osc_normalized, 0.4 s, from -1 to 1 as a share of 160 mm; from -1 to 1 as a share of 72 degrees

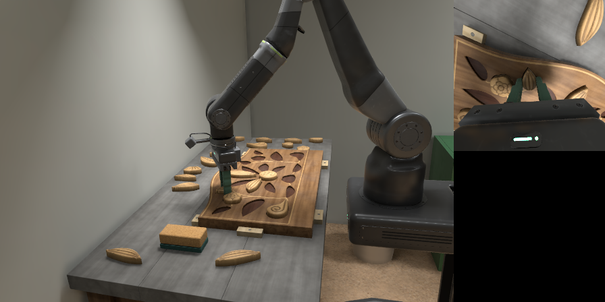R 502 75 840, 0 0 -100, 49 -87 0, 29. Base. Camera 213 954 1259, 29 -90 -32, -96 -28 -7

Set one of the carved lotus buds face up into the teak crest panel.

[0.000, 0.002, -0.002, 0.000, 0.000, 0.000, 0.21, 0.000, 0.000, 0.000]
